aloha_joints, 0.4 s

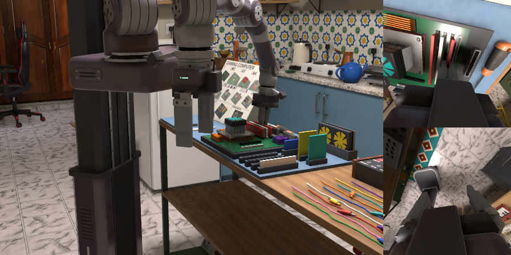R joints 39 0 52 101 0 27 -39, 291 -376 297, 0 0 -100, 0 -100 0, 94. L joints 76 76 18 52 -5 38 64, 164 643 74, -8 -8 -99, 70 71 -11, 6. Torso joints 914. Base. Camera 608 -1157 512, -37 90 -24, 92 38 -1
[1.319, 1.334, 0.323, 0.911, -0.093, 0.669, 1.118, 0.06, 0.688, -0.004, 0.913, 1.766, 0.001, 0.468, -0.689, 1.00, 0.914, 0.000, 0.000, 0.000]

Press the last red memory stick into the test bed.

[1.309, 1.368, 0.297, 0.875, -0.115, 0.719, 1.143, 0.22, 0.687, -0.003, 0.914, 1.766, 0.000, 0.467, -0.687, 1.00, 0.914, 0.000, 0.000, 0.000]
